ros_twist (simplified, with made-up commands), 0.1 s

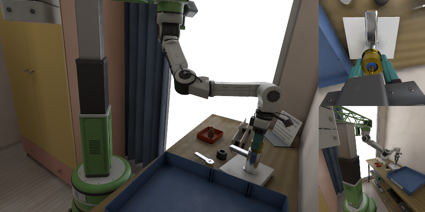R 657 -490 169, 0 0 -100, 70 71 0, 44. Base. Camera 129 -1162 582, 14 93 -34, 99 -13 5

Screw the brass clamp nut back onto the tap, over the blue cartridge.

twist: {linear: {x: -0.007, y: -0.006, z: 0.000}, angular: {x: 0.00, y: 0.00, z: 0.00}}
gripper: {position: 0.035}
cmd_vel: {linear: {x: 0.000, y: 0.000}, angular: {z: 0.00}}
